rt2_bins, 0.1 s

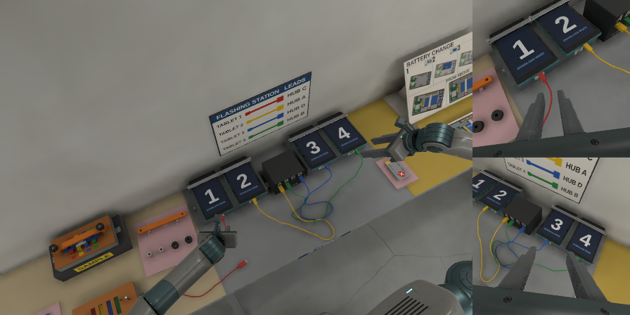R 578 -394 1111, 58 25 -78, 39 -92 0, 58. L 625 182 923, 50 -26 -83, -46 -89 0, 25. Base. Camera 110 217 2179, 52 -14 -84, -43 -90 -11

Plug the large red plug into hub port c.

0 128 128 128 128 128 128 139 121 131 127 128 128 114 203 128 128 128
